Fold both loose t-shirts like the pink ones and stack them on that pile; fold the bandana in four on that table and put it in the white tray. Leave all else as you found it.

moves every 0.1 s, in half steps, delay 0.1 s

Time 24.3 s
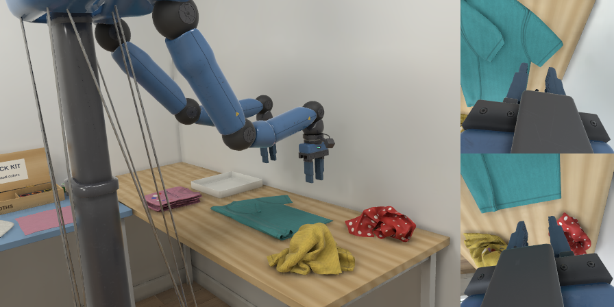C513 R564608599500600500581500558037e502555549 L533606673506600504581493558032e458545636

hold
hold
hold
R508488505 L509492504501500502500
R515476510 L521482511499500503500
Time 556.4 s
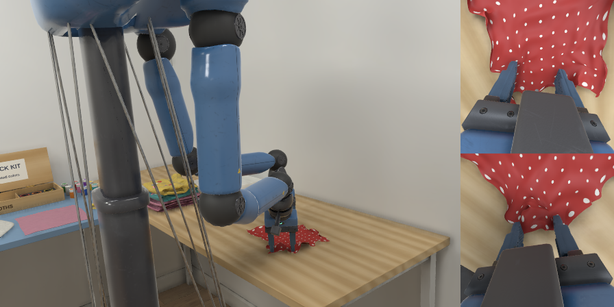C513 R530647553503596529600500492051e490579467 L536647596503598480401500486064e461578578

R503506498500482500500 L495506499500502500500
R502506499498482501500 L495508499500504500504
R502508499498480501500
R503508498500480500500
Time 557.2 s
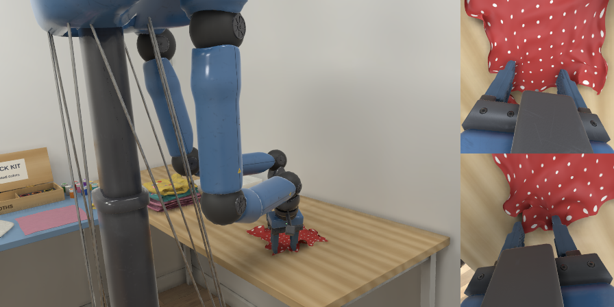C513 R530647552494595529598500521048e490579469 L535647596502598480401500490071e460578577

R503508498498478501500
R503508498500478500500 L497508499500502500503
R501508497500478500500 L497508499
R501508497498478501500 L496508500500502500500
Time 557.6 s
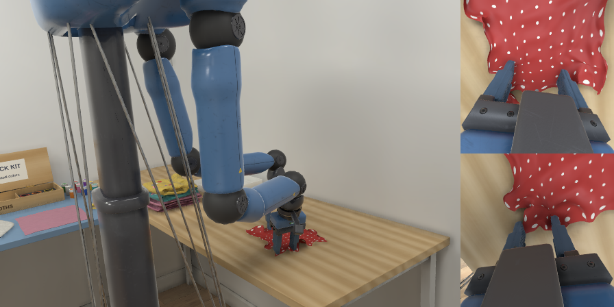C513 R531647551489595528593500537045e492579471 L534647595502598480400500491073e460578577

R502508496498476501500
R502508496500476500503 L496508498498502501503
R503508498500478500500 L496508498498504501500
R503508498498478501500 L496508500
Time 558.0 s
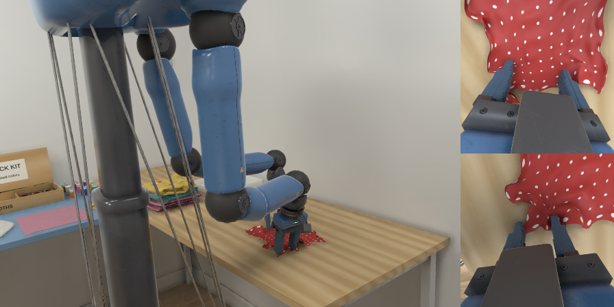C513 R531647551485596525585500552045e493579473 L534647595502598480400500492076e460578577

R502508496500478500500
R502508496500480500500 L497508499500502500500
R502508496498480501500 L495508499
R502510496500478500504 L495508499500502500504
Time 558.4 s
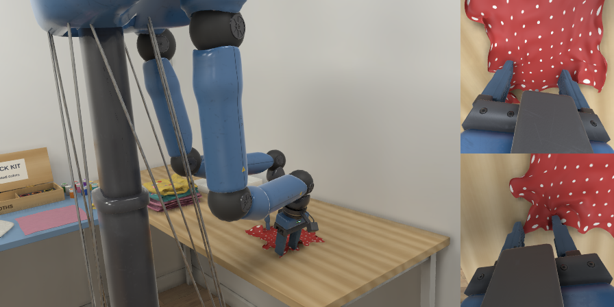C513 R532647550481596523576500565048e494579475 L533647595502598480400500494076e460578577

R502508496500480500500
R504508495498484501500 L497510499498502501500
R503508498500488500500
R502510499500492500500 L497508499
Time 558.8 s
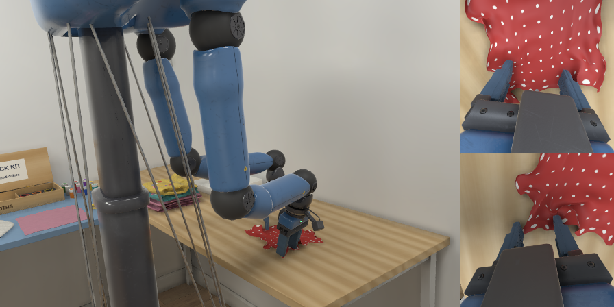C513 R532647549478596520566500575052e496579477 L533647595501598480400500495079e459578577

hold
hold
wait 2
R501508497500500500497
R502508496500502500500
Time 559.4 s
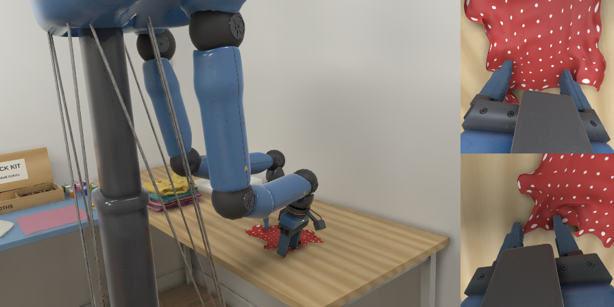C513 R532647549477595519564500577052e496579477 L533647595501598480400500495080e459578577

R502508496498506501500 L497510499
R503508494497508499500
R504508491500510500497
R503508489500512500490 L497508499
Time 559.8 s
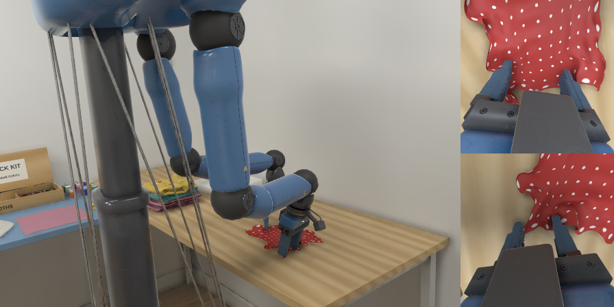C513 R533647549478596520567500574046e496579476 L533647595501598480400500495080e459578577

R502510492498512501500
R502510492498510501509 L499508498500502500500
R503510489500510500508
R503510489500512500500 L497510499
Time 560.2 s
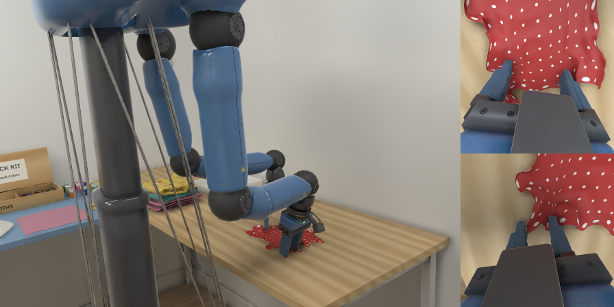C513 R534647547480595522573500568039e494579475 L533647595501598480400500496080e459578577

R502510492498510501500
R500510493498508501500 L498508501
hold
R500510496
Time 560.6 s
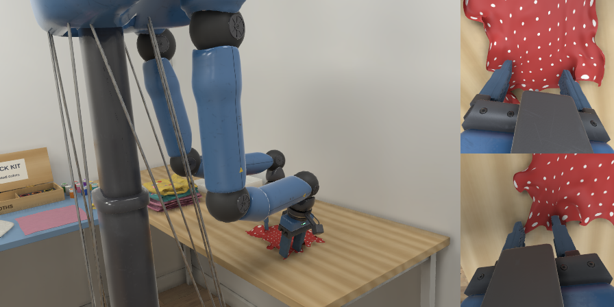C513 R534647546481595523578500563046e493579473 L533647595501598480400500496080e459578577

hold
L499508498
hold
R500502496 L499502498
R500492496 L499490498
R500474500497504499500 L496472500501498502500
R498456501496510498500 L488456500503494501500
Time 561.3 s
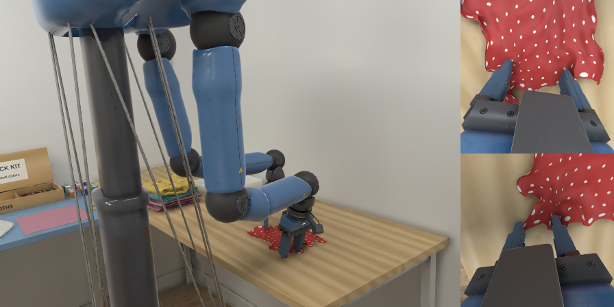C513 R534647545481595523578500563046e492579473 L532647595501598480400500496080e459579577

R496456498494514497500 L477456497503488501497
R494468497492518498500 L466466494505484501500
R495482499491522496500 L464482494506482503500
R495494499489524497500 L467494496506480503500
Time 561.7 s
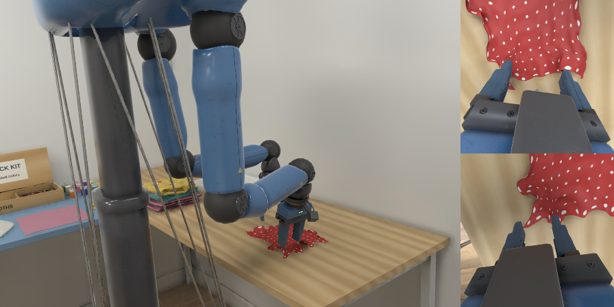C513 R534638545485597520584501554046e492579472 L528638595502599483401499488080e453579574

R496498498488524495503 L470498497506478503484
R497500499488526495500 L470500497508478502500
R496500498488526495500 L468500498508478502492
R495500496488526495500 L466500497508478505500
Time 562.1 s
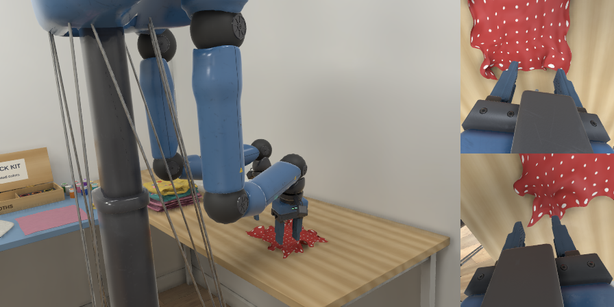C513 R533637545492599514593502537046e492579471 L521637594502599489404499472061e445579571

R494500497489526497500 L466498494508478505500
R494500497489526497500 L466498494508478502500
R496498498488524495500 L467500496508480502500
R496498498491522496500 L469500499506482503500
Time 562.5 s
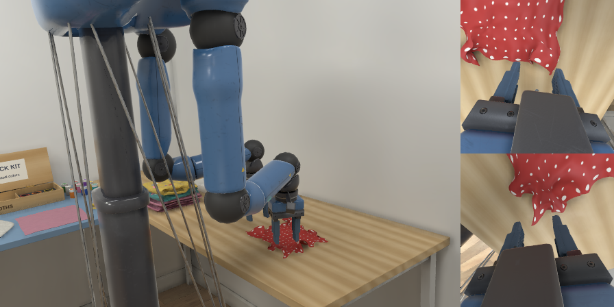C513 R531637544497600506598502517049e492579472 L513636593501600495411499455055e438579568

R496500498492518498500 L476500498505486501500
R496500498495512499500 L482500497503490501500
R497498499496508498500 L490500499503494501500
hold
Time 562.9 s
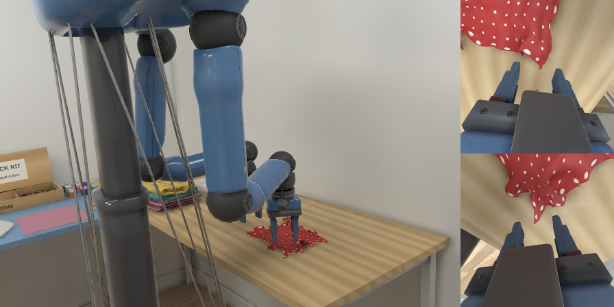C513 R531637544500600500600500504049e493579473 L508636592500600499416500446055e432578567

hold
hold
R501502502501504502500 L498502497498500501497
R501506502501512502497 L499506494498498501494
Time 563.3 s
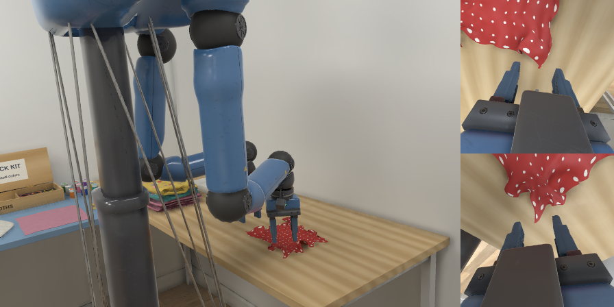C513 R530637544500600499600500502049e493579473 L507636593500600500417500445055e432578567

R500510504500518500500 L499510494500498500500
R501512506500522500500 L499512494500498500490
R500516504500524500500 L497516495500496500500
R500518504502526499500 L500520496500496500497
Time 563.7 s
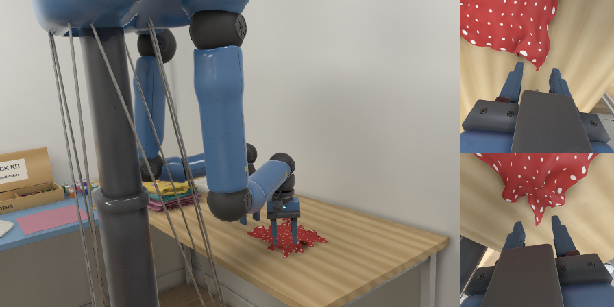C513 R531639544500600499599500489046e494579474 L507638591499600499417499444045e431578567

R499520503502526499500 L500520496
R500522500501522502500 L499520498
R500522500501512502497 L500522500
R500520500500504500500 L500522500
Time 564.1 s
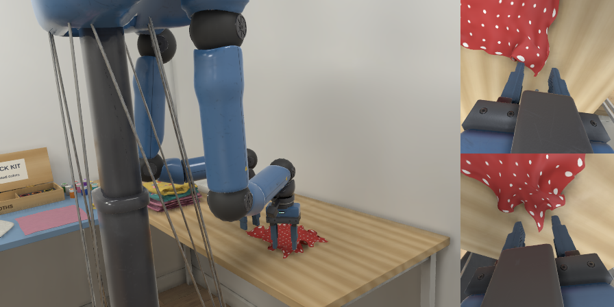C513 R531643545499600500596501471046e494579474 L507643591499600499418499442042e431578567

R500516500 L500518500
R501512502 L500512500
R500506500
hold
